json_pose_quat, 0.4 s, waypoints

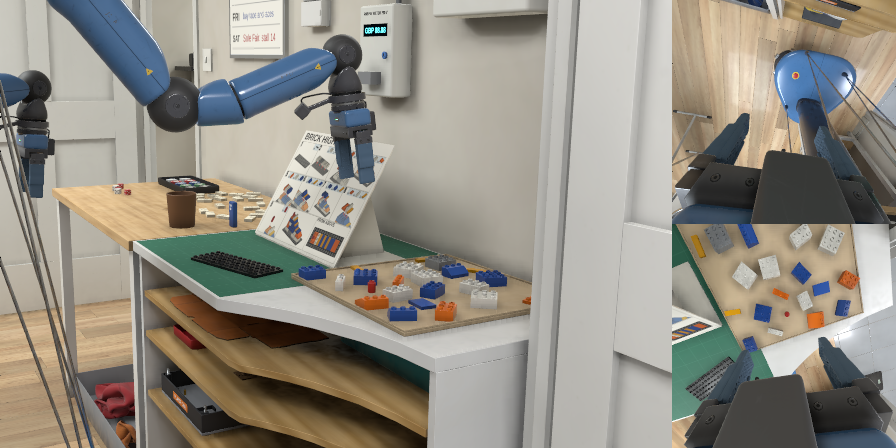R 609 -363 236, 11 -7 -99, -19 -98 5, 94. L 134 228 160, -9 -2 -100, 0 -100 2, 94. Base. Camera -246 -1688 451, 51 84 -19, 85 -52 1
{"right": {"position": [0.609, -0.363, 0.236], "rotation": [0.030, 0.993, -0.095, 0.059], "gripper": 0.094}, "left": {"position": [0.134, 0.228, 0.160], "rotation": [0.009, 0.999, 0.000, -0.043], "gripper": 0.094}, "base": [0.000, 0.000, 0.000]}

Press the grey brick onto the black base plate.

{"right": {"position": [0.610, -0.366, 0.235], "rotation": [0.029, 0.993, -0.095, 0.058]}, "left": {"position": [0.134, 0.225, 0.160], "rotation": [0.007, 0.999, 0.000, -0.043]}, "base": [-0.002, -0.051, 0.081]}
